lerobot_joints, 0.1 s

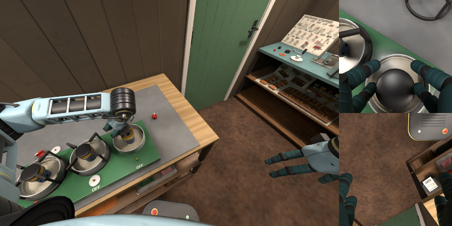R joints 94 107 -84 144 -83 97 127, 274 -349 219, -1 0 -100, 0 100 0, 112, tips 19 -66 131, 19 66 131, -19 66 131, -19 -66 131. L joints 77 56 -86 129 -120 109 45, 403 259 159, 19 42 -89, 91 -42 0, 40, tips 18 28 131, 19 -28 131, -19 -34 132, -19 34 132. Torso joints 736. Base. Camera 129 8 611, 63 7 -77, 11 -99 0
{"right_j1.pos": 93.7, "right_j2.pos": 107.4, "right_j3.pos": -84.2, "right_j4.pos": 144.0, "right_j5.pos": -83.0, "right_j6.pos": 96.6, "right_j7.pos": 126.9, "right_grip.pos": 100, "right_thumb_x.pos": 18.6, "right_thumb_y.pos": -65.9, "right_thumb_z.pos": 131.1, "right_index_x.pos": 18.6, "right_index_y.pos": 65.7, "right_index_z.pos": 131.2, "right_middle_x.pos": -18.6, "right_middle_y.pos": 65.7, "right_middle_z.pos": 131.2, "right_ring_x.pos": -18.6, "right_ring_y.pos": -65.7, "right_ring_z.pos": 131.2, "left_j1.pos": 76.8, "left_j2.pos": 56.4, "left_j3.pos": -86.3, "left_j4.pos": 129.3, "left_j5.pos": -119.5, "left_j6.pos": 109.2, "left_j7.pos": 44.8, "left_grip.pos": 35, "left_thumb_x.pos": 18.4, "left_thumb_y.pos": 27.8, "left_thumb_z.pos": 131.2, "left_index_x.pos": 18.6, "left_index_y.pos": -28.0, "left_index_z.pos": 130.9, "left_middle_x.pos": -18.6, "left_middle_y.pos": -34.3, "left_middle_z.pos": 131.8, "left_ring_x.pos": -18.6, "left_ring_y.pos": 33.6, "left_ring_z.pos": 131.7, "t1.pos": 735.8, "forward.pos": 0.0, "left.pos": 0.0, "turn_left.pos": 0.0}

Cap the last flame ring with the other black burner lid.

{"right_j1.pos": 93.7, "right_j2.pos": 107.6, "right_j3.pos": -84.2, "right_j4.pos": 144.0, "right_j5.pos": -82.9, "right_j6.pos": 96.5, "right_j7.pos": 126.8, "right_grip.pos": 100, "right_thumb_x.pos": 18.6, "right_thumb_y.pos": -65.8, "right_thumb_z.pos": 131.2, "right_index_x.pos": 18.6, "right_index_y.pos": 65.7, "right_index_z.pos": 131.2, "right_middle_x.pos": -18.6, "right_middle_y.pos": 65.7, "right_middle_z.pos": 131.2, "right_ring_x.pos": -18.6, "right_ring_y.pos": -65.7, "right_ring_z.pos": 131.2, "left_j1.pos": 75.0, "left_j2.pos": 53.6, "left_j3.pos": -87.8, "left_j4.pos": 127.9, "left_j5.pos": -121.4, "left_j6.pos": 107.9, "left_j7.pos": 45.9, "left_grip.pos": 36, "left_thumb_x.pos": 18.4, "left_thumb_y.pos": 27.9, "left_thumb_z.pos": 131.6, "left_index_x.pos": 18.6, "left_index_y.pos": -27.6, "left_index_z.pos": 131.1, "left_middle_x.pos": -18.6, "left_middle_y.pos": 9.7, "left_middle_z.pos": 114.7, "left_ring_x.pos": -18.6, "left_ring_y.pos": -9.4, "left_ring_z.pos": 114.7, "t1.pos": 735.9, "forward.pos": 0.0, "left.pos": -0.1, "turn_left.pos": 0.0}
